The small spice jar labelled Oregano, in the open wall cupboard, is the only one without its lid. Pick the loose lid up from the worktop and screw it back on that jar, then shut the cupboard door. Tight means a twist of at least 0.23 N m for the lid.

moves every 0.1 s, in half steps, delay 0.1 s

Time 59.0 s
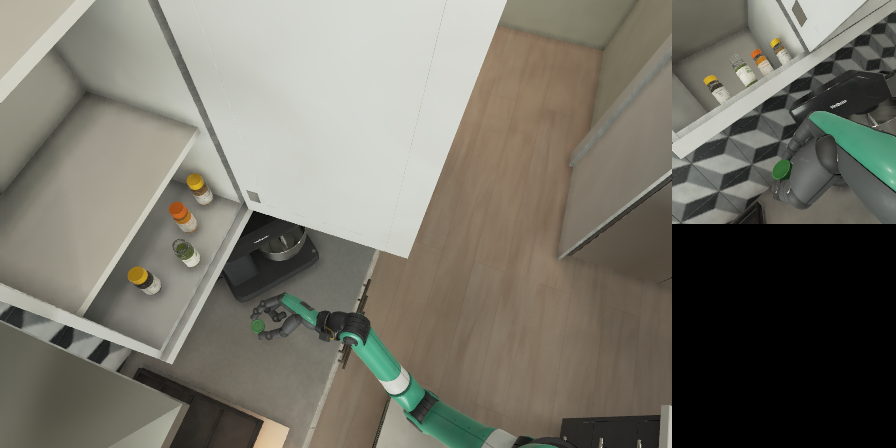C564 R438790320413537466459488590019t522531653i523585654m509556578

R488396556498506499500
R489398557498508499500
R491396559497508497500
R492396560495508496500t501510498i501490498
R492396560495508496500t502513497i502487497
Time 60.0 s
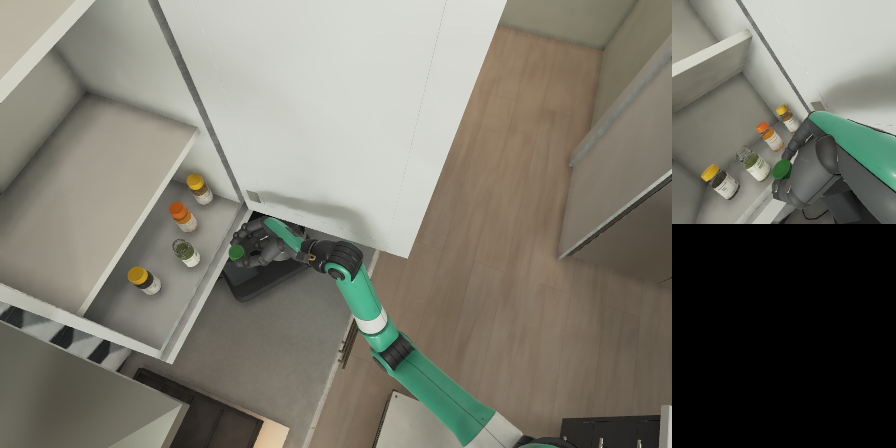C564 R432733351413541474471499596018t522532653i523585654m509556578

R465432512500504494500
R470458503501504496500
R482484500
R493496499t502518496i503481495
Rt502516497i502483496
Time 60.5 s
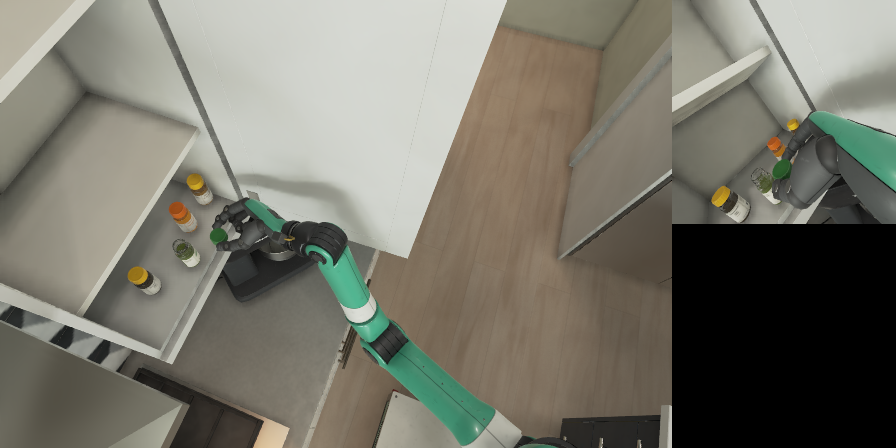C564 R426722353414544475473500596018t522532653i523585654m509556578

Rt501508499i501490498
R498500499i501491498
R490500499503498500500
R479498497506494500500
R464498495511490499500
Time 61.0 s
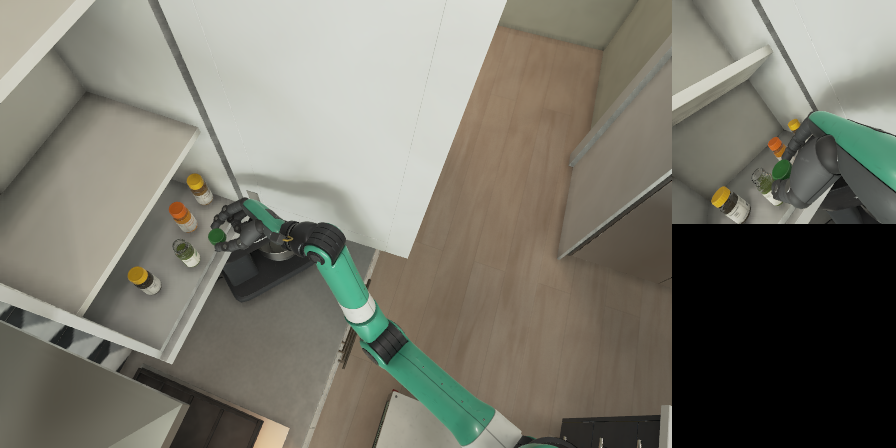C564 R424722353414545474471498596019t522531653i523585655m509556578

R453496493515488498500
R439496491518484497500t502511498i501490498
R433496492521482500500t502513497i502488497
R437500490520484499500t502515496i502485496
R447502488515486498500t502518496i503483496
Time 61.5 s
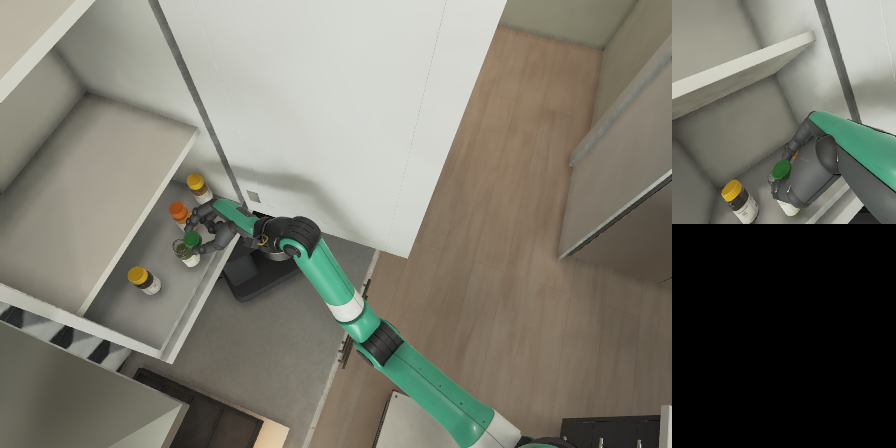C564 R408722350420552470456483588019t523531653i523585654m509556578

R462502488510492501500t502520495i503481495
R477502493506496502500t502522494i503479494
R488502495t502519495i503481495
Rt501511497i501488497
Rt501508498i501491498
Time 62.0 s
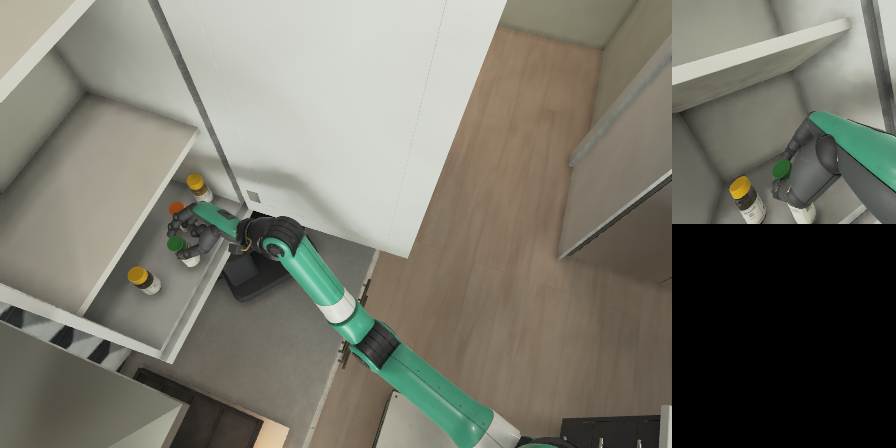C564 R402723349421553469452479585018t523532653i523585654m509556578

hold
hold
R500504500
R497508500
R497510500
R500506500
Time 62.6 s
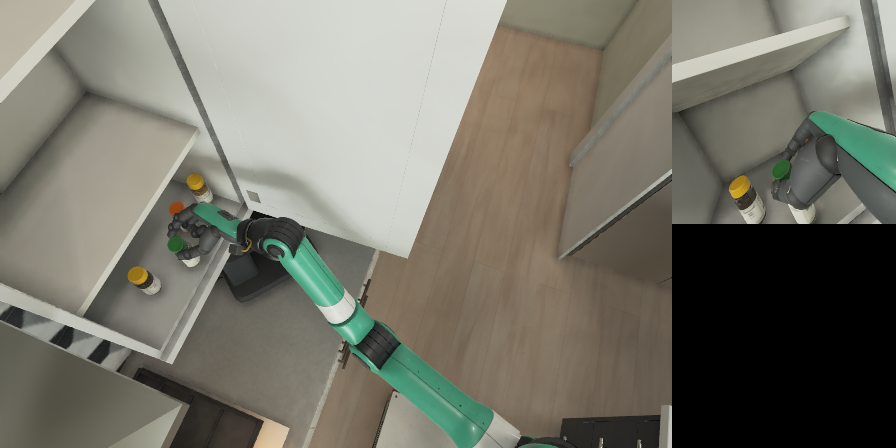C564 R402724349421553469452479585019t523531653i523585654m509556578

R502502504
R502500507
R502502507497500500500
R500506506493500499500
R500508506484500500500
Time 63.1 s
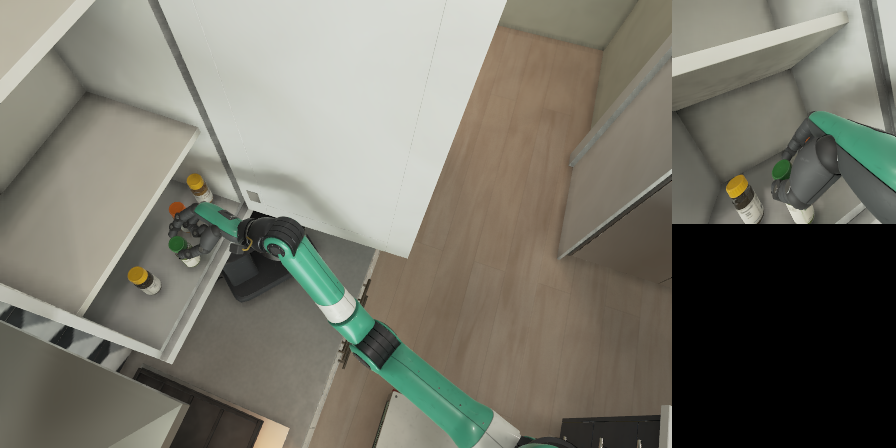C564 R402725350421553469452480586019t523531653i523585654m509556578

R500506506476500500500
R500506506473500500500
R500508506473500500500
R502510501483500501500
R501510498
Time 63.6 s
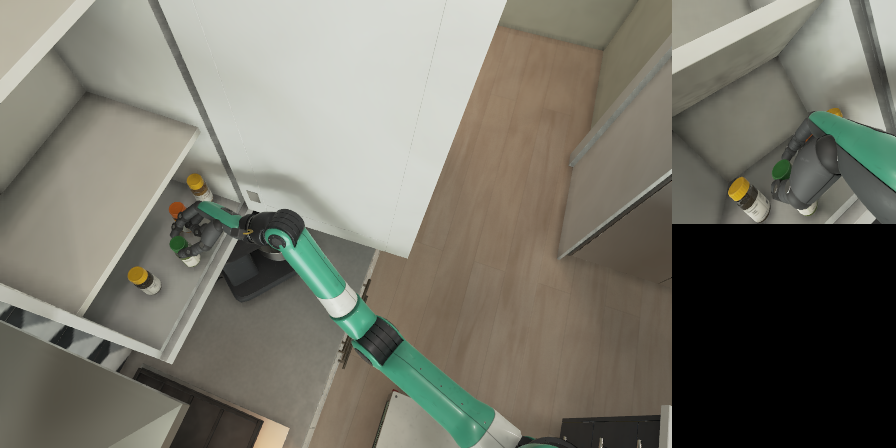C564 R402727351421544457452499588019t523531653i523585654m509556578

R500508497
hold
R500504500
Rt500511498i501489498
Rt500514497i502486497
Rt500516496i502484496
Rt500513497i502487497
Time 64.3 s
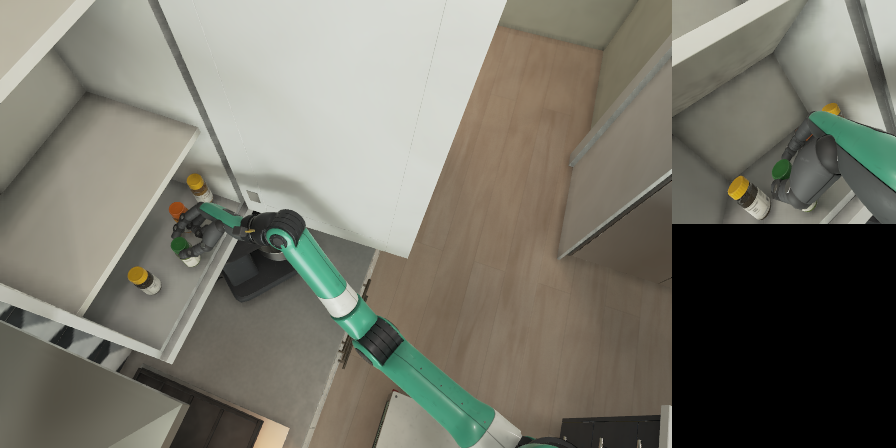C564 R402728350421543457452499588019t523531653i523585654m509556578

R498502499t500504499i500496499
Rt500499500i500501500
Rt500498500i500502500
R500502500t500498500i500502500
Rt500498500i500502500
Rt500498500
R500496500m500500501
R500494500t499499500m500499506
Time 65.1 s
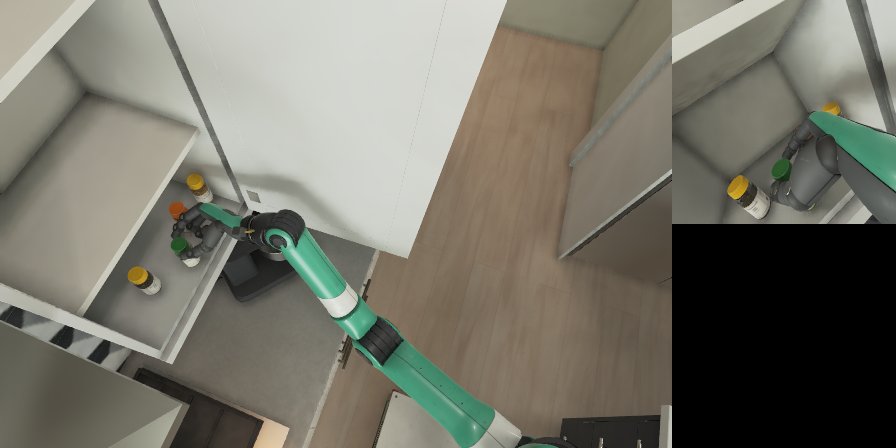C564 R402729350421544457452500588024t523528653i522589655m509556578

R502486501i500501500m500500507
R503478503t499499500m500500507
R506476502499500502500m500500507
R506480502497500503500m500499506
R503490503m500499505
